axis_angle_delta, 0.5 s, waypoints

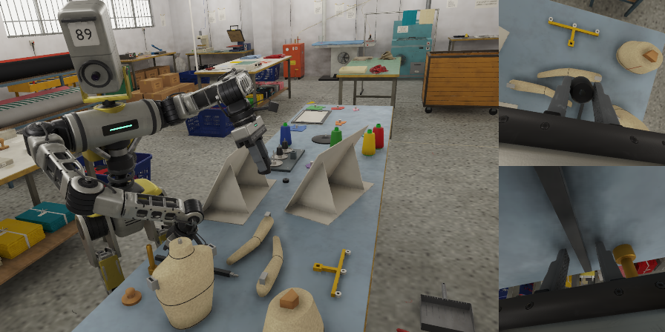R 345 4 17, -42 -22 -88, 47 -88 0, 40. L 585 202 346, 33 19 -93, 50 -86 0, 31. Base. Camera 1298 -393 712, -74 56 -37, 63 78 -6

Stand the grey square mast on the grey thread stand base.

right position: 0.0 0.0 0.8; gripper: 0.0
left position: 0.0 0.0 0.0; gripper: 0.0
